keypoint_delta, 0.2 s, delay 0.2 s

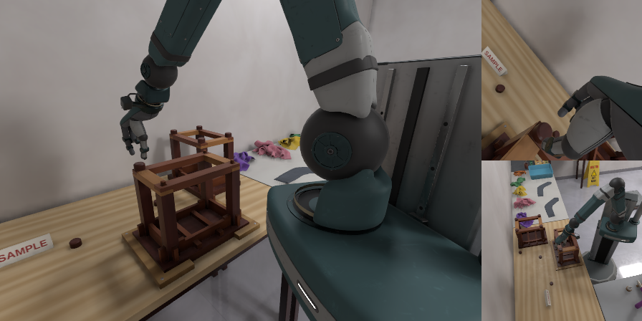R -281 188 605, -1 100 1, -82 -1 57, 24, tips 15 20 125, 15 74 125, 6 44 74. Base. Camera 1267, 0 33 94, 100 0 0

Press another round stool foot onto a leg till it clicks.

R500483500504500497496500502t500499500i500500500m500500500 B500500500
